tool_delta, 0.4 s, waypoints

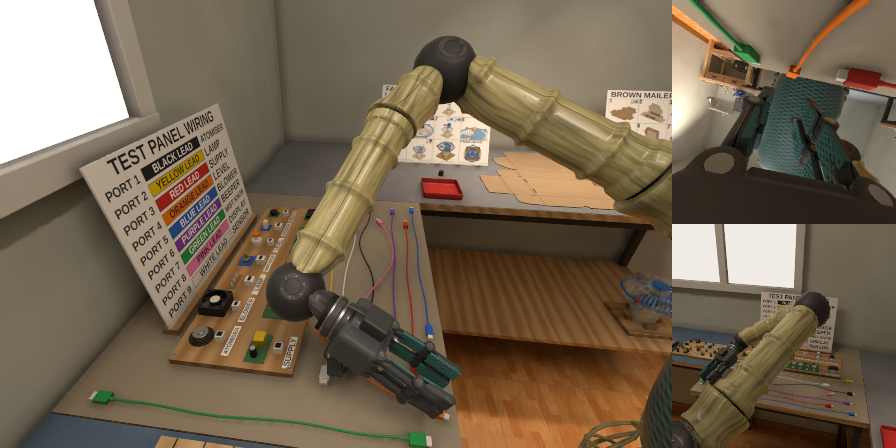R 137 417 277, 84 36 -41, 44 -1 90, 34. Camera 462, 0 51 86, 100 0 0

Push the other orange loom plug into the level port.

R503499501500500500500
